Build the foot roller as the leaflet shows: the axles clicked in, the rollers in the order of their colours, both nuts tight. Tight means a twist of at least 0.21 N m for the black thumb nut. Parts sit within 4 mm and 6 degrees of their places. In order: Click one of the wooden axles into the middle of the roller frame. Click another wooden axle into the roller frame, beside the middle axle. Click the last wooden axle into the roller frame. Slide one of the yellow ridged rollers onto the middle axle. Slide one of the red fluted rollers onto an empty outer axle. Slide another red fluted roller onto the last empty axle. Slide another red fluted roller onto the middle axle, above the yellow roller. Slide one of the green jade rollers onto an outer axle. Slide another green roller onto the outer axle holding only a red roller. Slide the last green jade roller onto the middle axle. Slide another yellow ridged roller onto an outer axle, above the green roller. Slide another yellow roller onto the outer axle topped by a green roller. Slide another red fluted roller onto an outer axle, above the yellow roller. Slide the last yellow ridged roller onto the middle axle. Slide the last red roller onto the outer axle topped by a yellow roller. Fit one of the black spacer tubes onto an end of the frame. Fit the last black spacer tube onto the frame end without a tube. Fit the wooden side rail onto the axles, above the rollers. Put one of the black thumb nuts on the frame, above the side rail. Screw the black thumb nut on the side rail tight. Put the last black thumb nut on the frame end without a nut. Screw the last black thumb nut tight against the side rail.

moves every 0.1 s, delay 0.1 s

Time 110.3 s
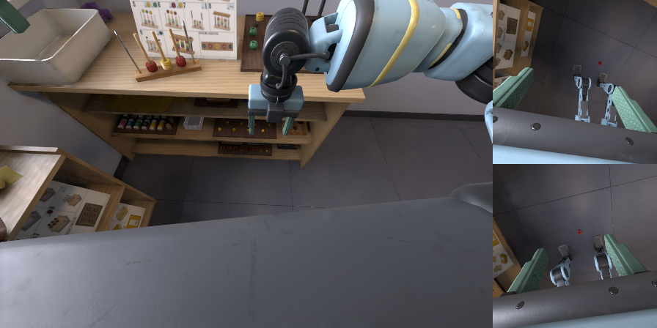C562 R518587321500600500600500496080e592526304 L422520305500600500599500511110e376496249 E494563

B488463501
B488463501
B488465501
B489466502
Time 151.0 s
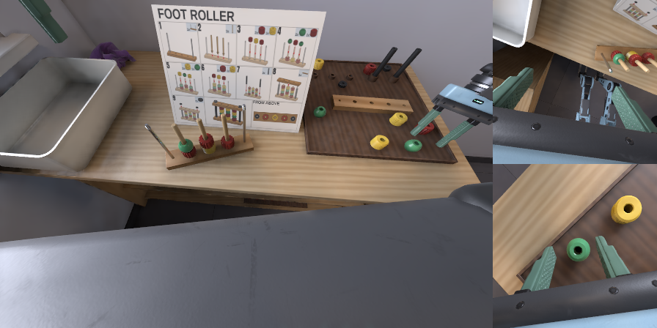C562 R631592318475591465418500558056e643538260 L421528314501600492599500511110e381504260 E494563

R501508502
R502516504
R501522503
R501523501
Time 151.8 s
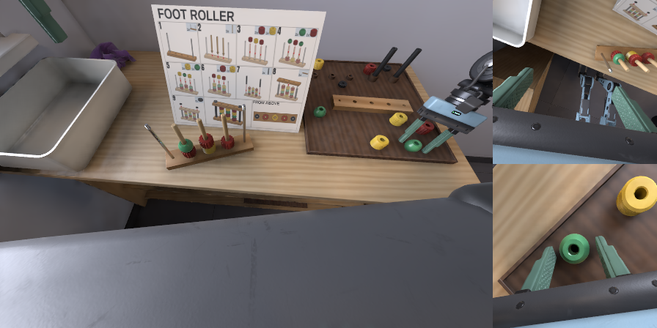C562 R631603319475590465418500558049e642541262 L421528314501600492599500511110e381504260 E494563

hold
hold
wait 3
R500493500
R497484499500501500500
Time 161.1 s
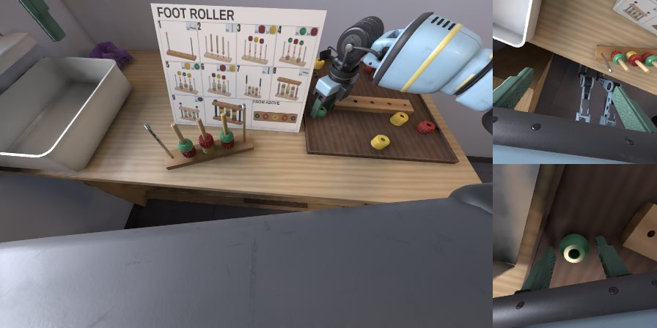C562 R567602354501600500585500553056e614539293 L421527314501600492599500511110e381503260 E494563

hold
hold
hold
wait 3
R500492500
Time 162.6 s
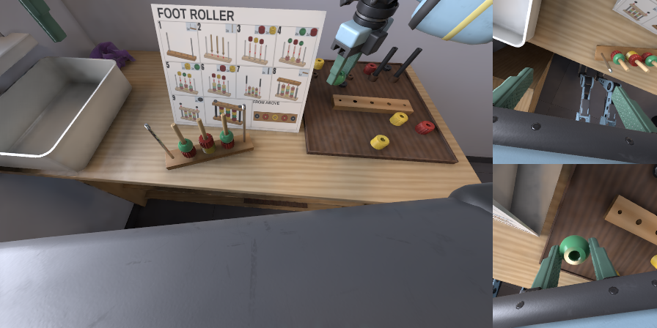C562 R565568353500600500585500553038e614526294 L421527314501600492599500511110e381504260 E494563

R456470482
R448481479
R443488477500501500500e471489513
R442495476e468490513
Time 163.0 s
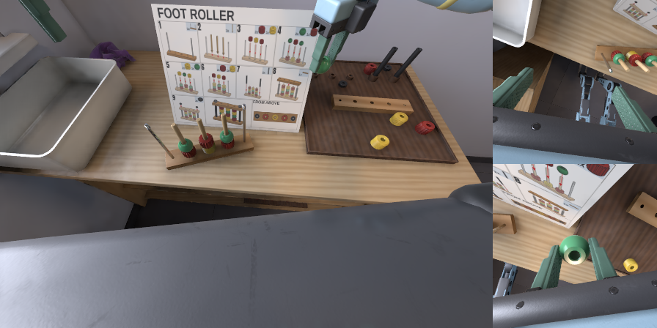C562 R545557345500600500585500553038e605520298 L421527314501600492599500511110e381504260 E494563

R442498476499501500500e464492513
R442501477
R441501477
R441501476
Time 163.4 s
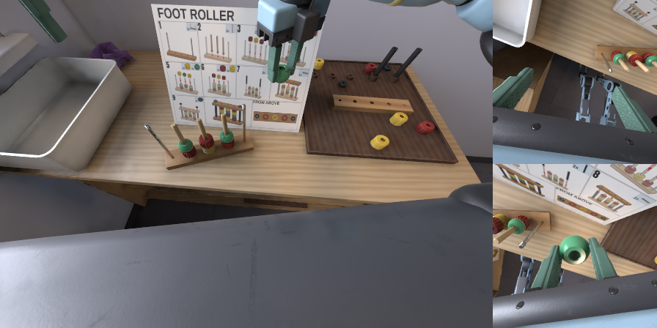C562 R519556335501600500586499552038e590517303 L421528314501600492599500511110e381504260 E494563

R442502477500501500500
R441503477
R442505477
R445507478500501501500
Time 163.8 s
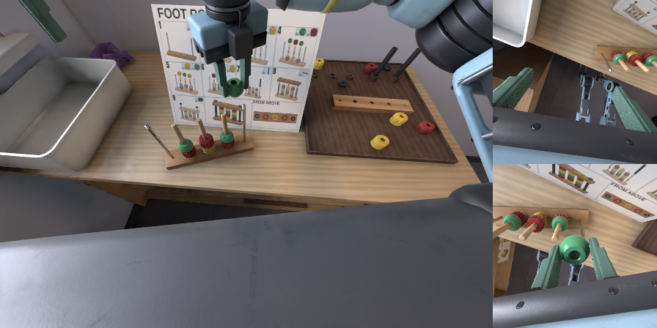C562 R494557324501600499586499551038e570515306 L421528314501600492599500511110e381504260 E494563

R453509481
R468509487
R483509493
R493506498
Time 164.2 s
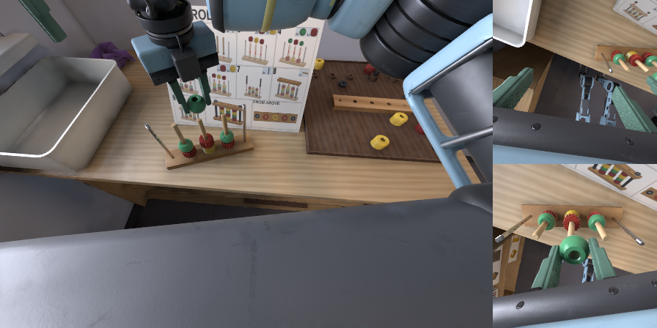C562 R476561317501600500586500550038e552516304 L421528314501600492599500511110e381504260 E494563

hold
hold
hold
R501506499
R502512499
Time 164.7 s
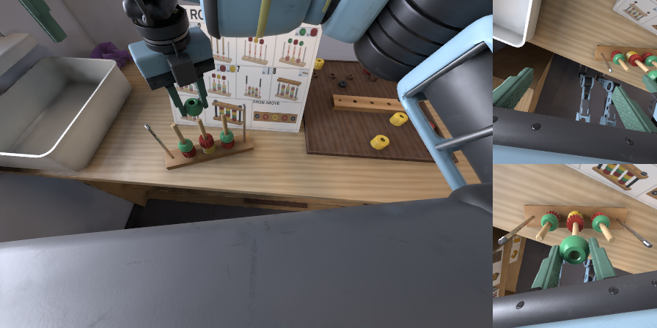C562 R475562317500600500586500550038e550517304 L421528314501600492599500511110e381504260 E494563

R502515499
R500514499
R500517500
R500520500
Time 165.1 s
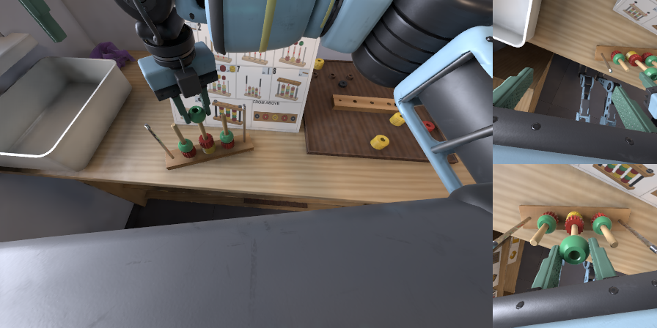C562 R475568316500600500586500550038e551520305 L421528314501600492599500511110e381504260 E494563

R500523500
R500523500
R500523500
R500523500
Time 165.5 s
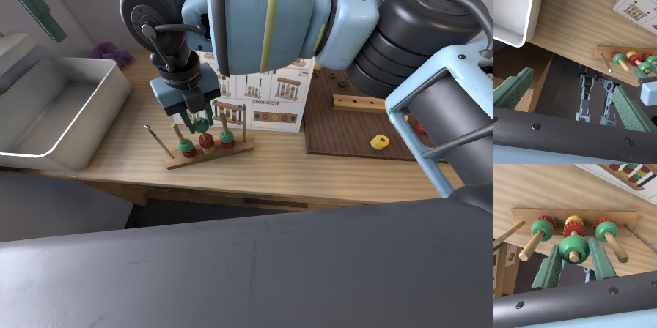C562 R475577316500600500586500550038e552525306 L421528314501600492599500511110e381504260 E494563

R500517500
R500511500
R500504500
hold
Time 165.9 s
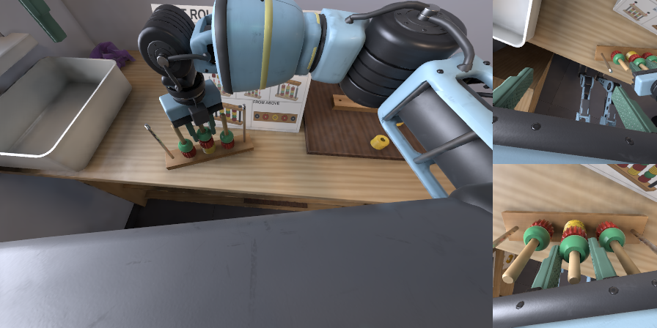C562 R475585316500600500586500550038e552529306 L421528314501600492599500511110e381504260 E494563

hold
R500500500500500500510
R500500500500500500508
hold
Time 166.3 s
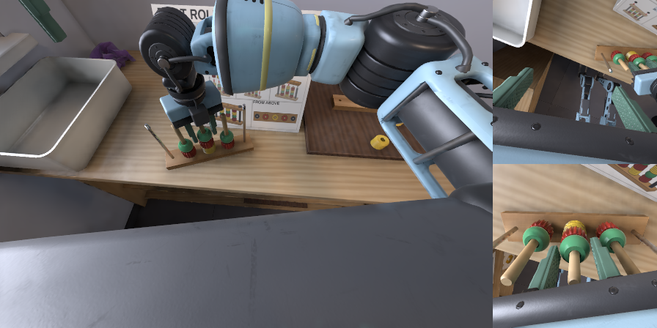C562 R475585316500600500586500550048e552530306 L421528314501600492599500511110e381504260 E494563

hold
R500496500
R500488500
R501473500e499481499
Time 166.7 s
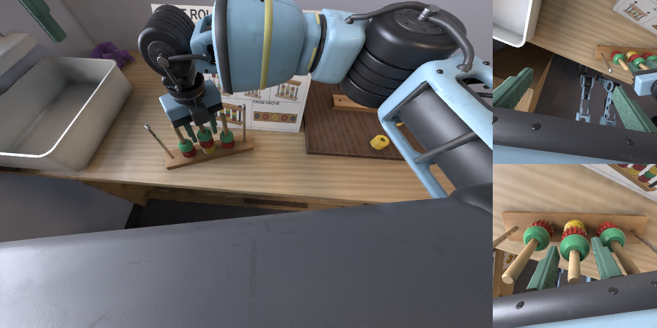C562 R475584316500600500586500550046e552529306 L421528314501600492599500511110e381504260 E494563

R502457500500499499500
R508451501500496500500
R518456501501492501500
R532469502501486501500
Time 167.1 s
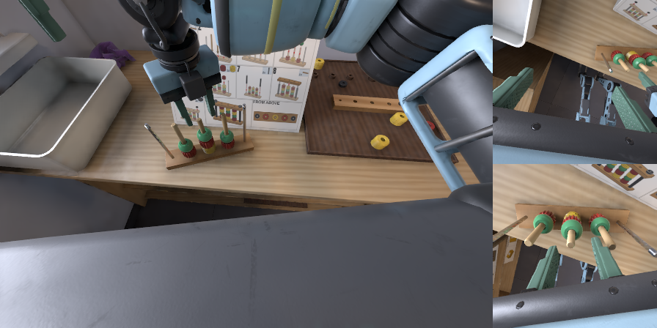C562 R478566317500600500584500554046e553520305 L421527314501600492599500511110e381503260 E494563

R545485502501480501500
R556499503502476501500
R562508503502473502500
R564513503501472502510
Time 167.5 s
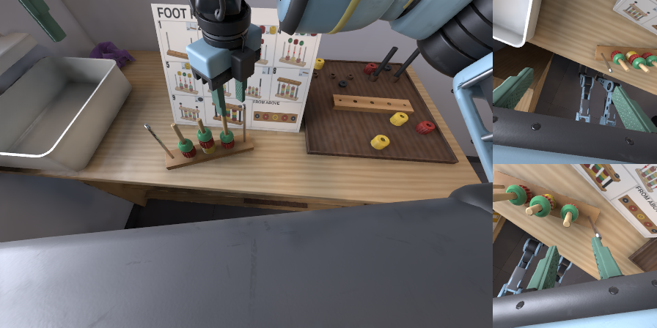C562 R498561318498600503564499577046e572517306 L421527314501600492599500511110e381503260 E494563

R564516503501472502500
R564516503501472503500
R564516503501471503500e563517473
R564515502500471503500e560513467
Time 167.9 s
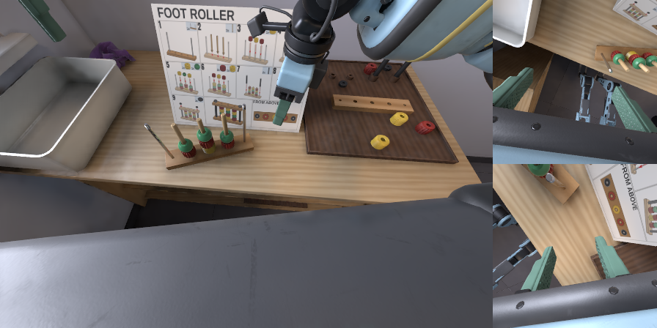C562 R526567319492600503526500597056e601525300 L421527314501600492599500511110e381504260 E494563

R563515502500472503500
R564516502500472502500
R563516502500471502500
R563516502499471503500
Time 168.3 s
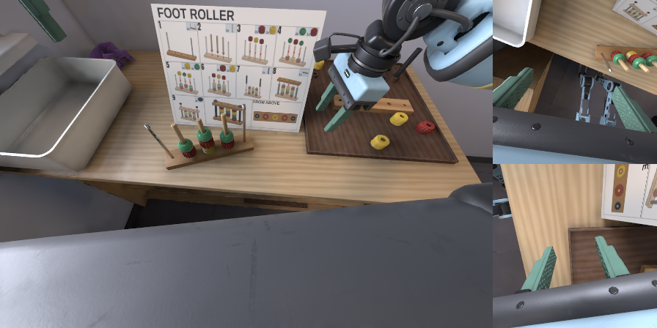C562 R554574320488599499484499599056e625531285 L421527314501600492599500511110e381504260 E494563

R564517503499472503500
R563518503499472502500e523502467
R563518502499471502500e518500471
R561519502499472502500
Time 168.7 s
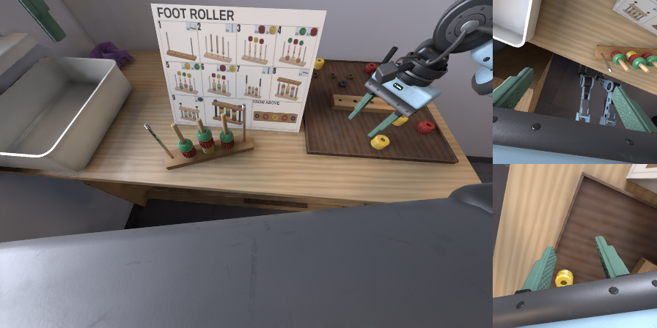C562 R582582321486599491445500583056e638534269 L421527314501600492599500511110e381503260 E494563

R557520502498475501500
R546519502499480501500
R529516502500487500500
R514510501500493499500
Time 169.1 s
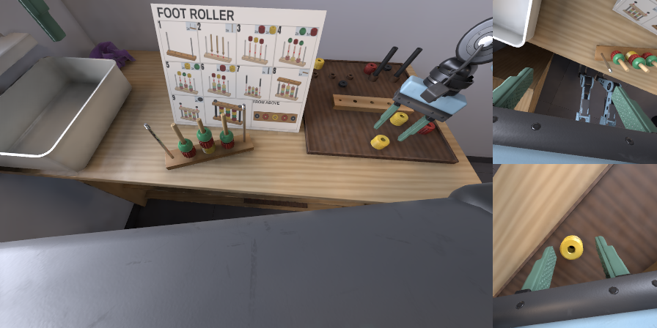C562 R605590322487598484421499561056e643536260 L421527314501600492599500511110e381503260 E494563

R504504500
R500501500
hold
hold
R500508501
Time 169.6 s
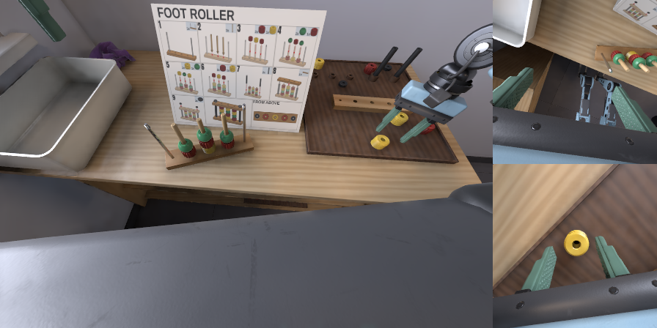C562 R607592322488598483418500557056e643536260 L421527314501600492599500511110e381503260 E494563

R501516502
R501522501
R500523500
R500517500
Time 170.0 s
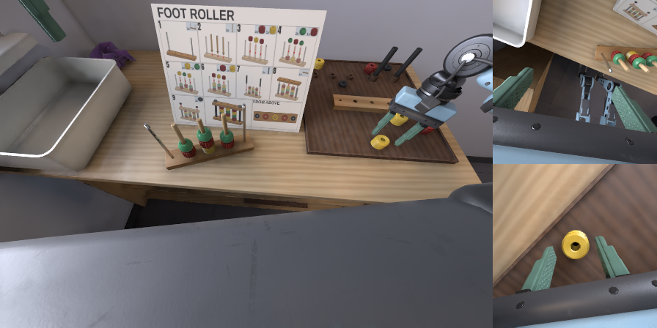C562 R607598322489598483418500557056e643538260 L421527314501600492599500511110e381503260 E494563

R500509500500500501477
R500504500
hold
hold
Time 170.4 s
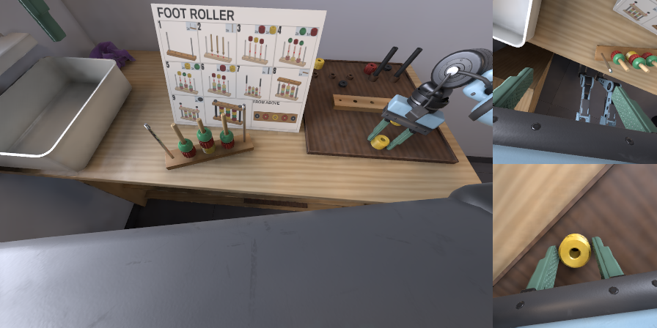C562 R607603322488598483418500557040e643539261 L421527314501600492599500511110e381503260 E494563

hold
hold
R500493500500500500493
R497485499500501500504
R485480494500505500500
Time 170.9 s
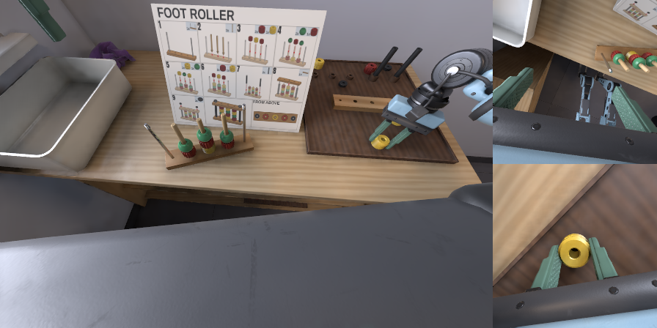C562 R607602322488598483418500557039e643539260 L421527314501600492599500511110e381503260 E494563

R471479489500508500500
R456479485499512500500e499494503
R445480482499516500500e496493509
R440483481499518500500
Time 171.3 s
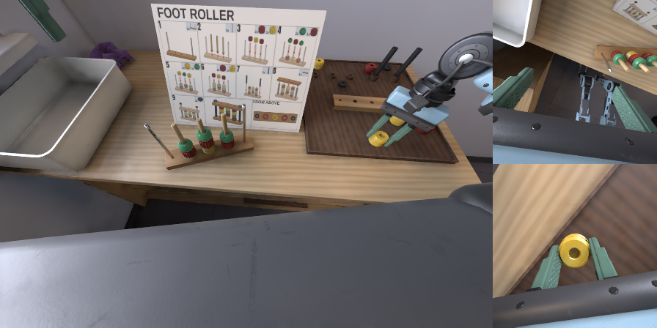C562 R595593318486598485426500567039e643537261 L421527314501600492599500511110e381504260 E494563

R438485482499518500500
R437485485500518501500
R436484487500519501500
R437484489499519501500e474496536
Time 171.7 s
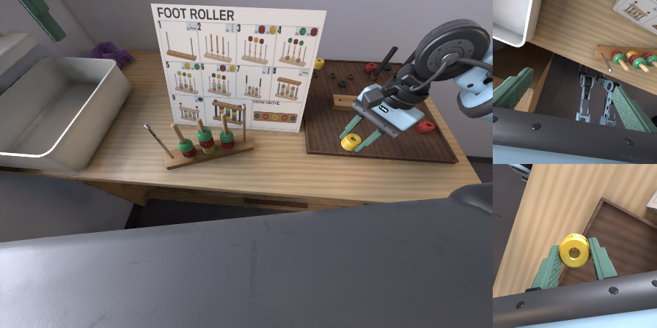C562 R568586311483598489446500584039e638536269 L421527314501600492599500511110e381503260 E494563

R437485490499519500500
R437485493500519500500
R437484495500519501500
R437485497500519501500e452490537
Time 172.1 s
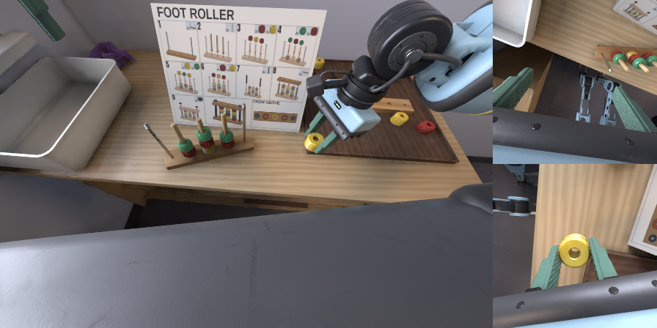C562 R540579307481598494472500596039e624534286 L421527314501600492599500511110e381503260 E494563

R436485499500519500500e445486535
R436485500500519500500e442484530
R436484502500519500500
R437485505500519501500
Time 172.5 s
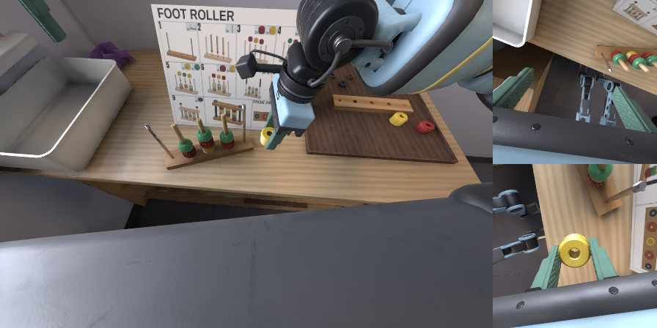C562 R512572306480598500500500600039e600529301 L421528314501600492599500511110e381504260 E494563

R437485507500519501500
R437485509500518500500
R437485510501518500500
R442488511501517501500
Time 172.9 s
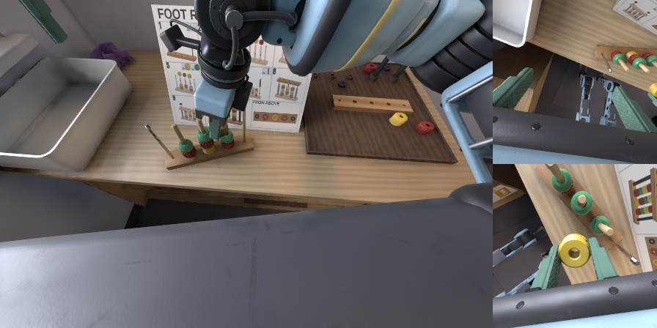C562 R484566308480598505528500596039e572523307 L421528314501600492599500511110e381504260 E494563

R450490511501515501500
R465496509500511501500
R480500507500506501500
R492502504
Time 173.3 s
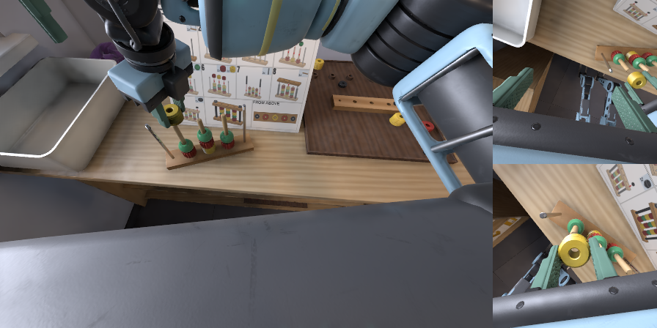C562 R463562312482598510548500588039e550519305 L421528314501600492599500511110e381504260 E494563

hold
hold
hold
R501506501501500500500
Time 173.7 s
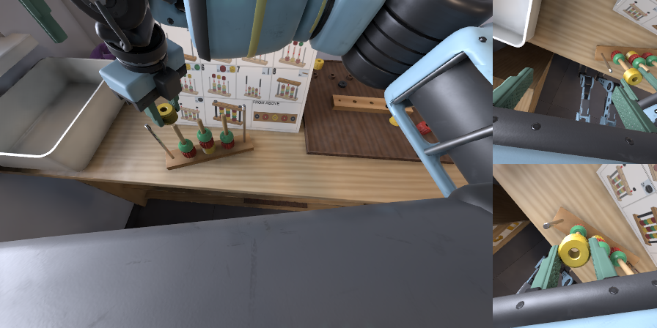C562 R461563313481598510549500587039e548520304 L421528314501600492599500511110e381504260 E494563

R501512502
R501515501
R501515500
R500517500
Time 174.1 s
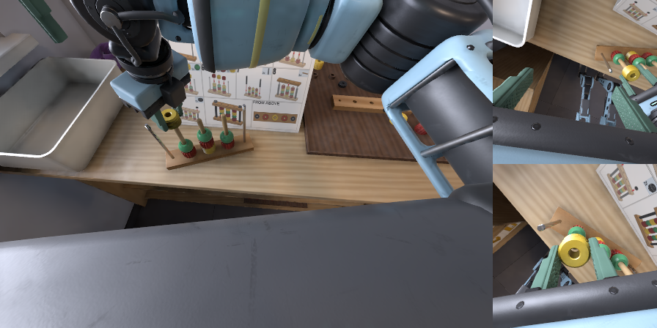C562 R461568313481598511549500587039e548522305 L421528314501600492599500511110e381504260 E494563

R500520500
R500523500
R500524500
R500524500e501510501
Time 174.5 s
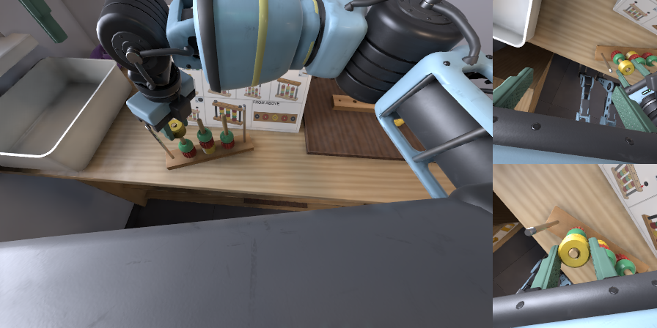C562 R461576313481598511549499587039e549526305 L421528314501600492599500511110e381504260 E494563

R500523500e501509501
R500517500e499507500
R500510500
R500505500
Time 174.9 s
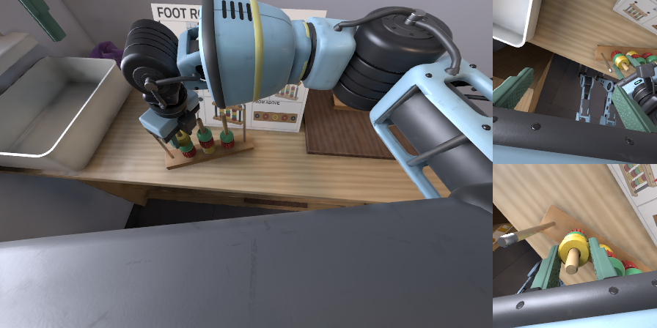C562 R461585313481598511549499587039e549531305 L421528314501600492599500511110e381504260 E494563

hold
hold
R500500500500500500510
R500500500500500500507
hold
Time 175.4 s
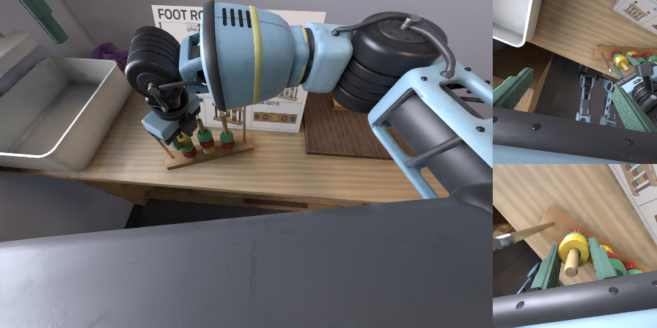C562 R461586313482598511549499587040e549531305 L421528314501600492599500511110e381504260 E494563

hold
R500498500
R500492500
R500482500
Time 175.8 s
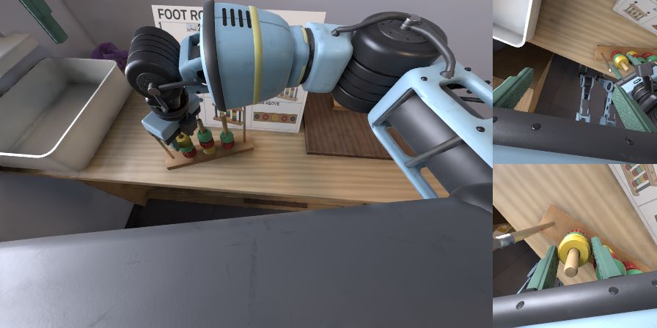C562 R461586313482598511549499587046e549531305 L421528314501600492599500511110e381504260 E494563

R501469500
R504459501500501499500
R514459503500502499500
R527465505499503499500
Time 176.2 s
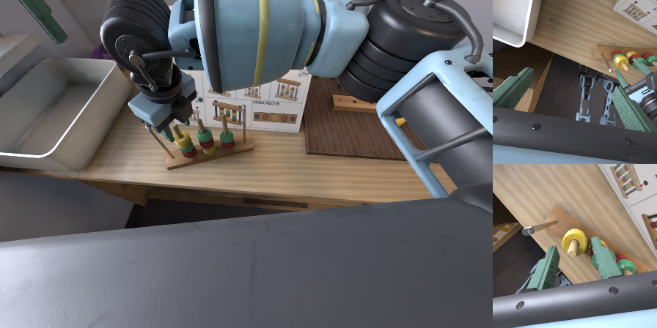C562 R462573313482598511550499587046e549525305 L421528314501600492599500511110e381504260 E494563

R544475508499504499500
R558485511499506498500
R564493512498507498500
R565500512498507498510
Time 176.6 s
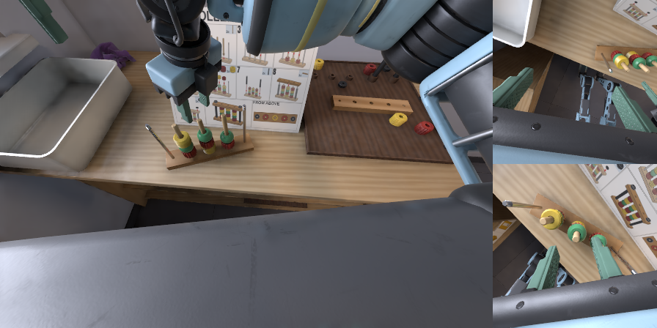C562 R479562317484598512555499583046e565519307 L421528314501600492599500511110e381504260 E494563

R566504513498507498500
R565507512498507497500e557505489
R564509512498506497500e553504486
R565510512498507498500e553507481
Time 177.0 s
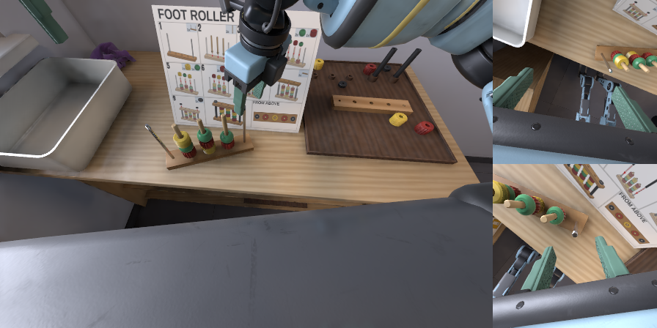C562 R507563322488599511564500577056e590521304 L421528314501600492599500511110e381504260 E494563

R564511512498507498500e551510478
R564511512498507498500e546510476
R563512512498506498500e542509474
R564512513498507498500e539507472
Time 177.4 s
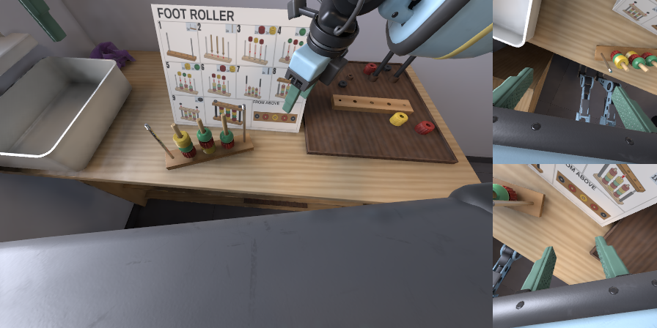C562 R536567327491599509571500570056e612524295 L421527314501600492599500511110e381504260 E494563

R563511513499507498500
R564512512499507498500
R563511512498506498500
R564511513498507498500
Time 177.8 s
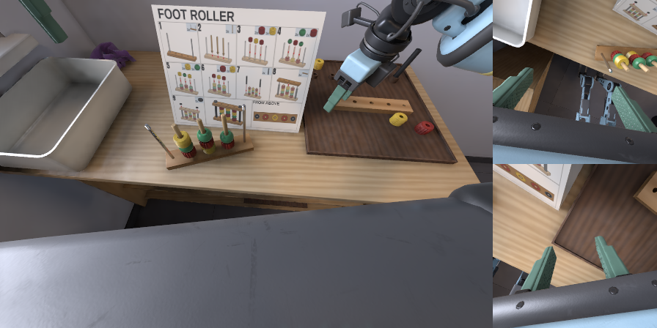C562 R564572333495600507578500563056e628528282 L421528314501600492599500511110e381504260 E494563

R563511513498507498500
R563511513498507499500
R563511512498507499500e512501483
R563511512499506498500
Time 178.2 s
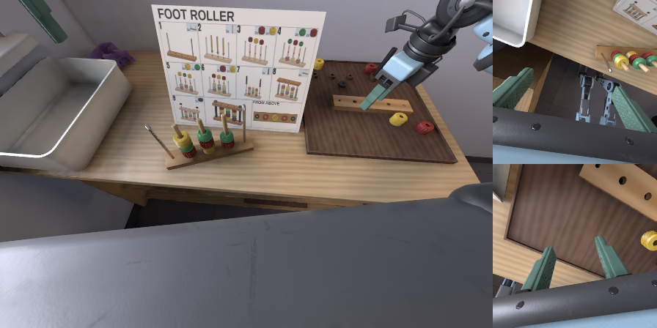C562 R592577338497600504584500555056e636531272 L421528314501600492599500511110e381504260 E494563

R563512513499506498500
R562515513498507499500
R554518511499506499500
R543521509499504499500
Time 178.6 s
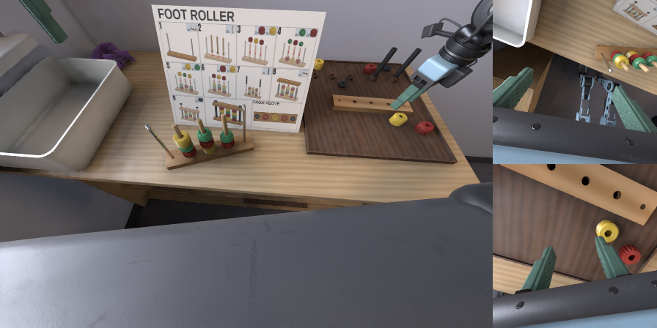C562 R619583344499600501589501546056e639532268 L421528314501600492599500511110e381504260 E494563

R526520506500503499500
R510517503
R501510501
R499503501500500499500
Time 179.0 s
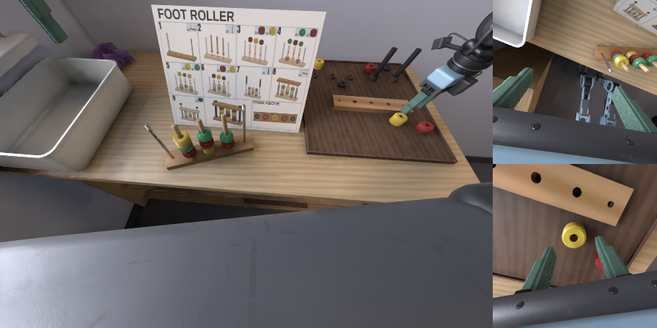C562 R632591346499600500591500542056e639535268 L421528314501600492599500511110e381504260 E494563

hold
R500500500
R500501500
R499508499
